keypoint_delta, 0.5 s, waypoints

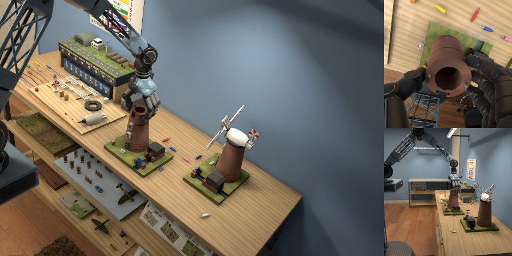R -72 893 1302, 3 100 -1, 92 -3 -39, 76, tips 0 -50 176, 30 39 178, 0 49 178, -30 39 177. Base. Camera 1106, 11 58 80, 98 -18 0

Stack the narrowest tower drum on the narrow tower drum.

R500508500513499494486500506t500530494i500486498m500473496r500485497
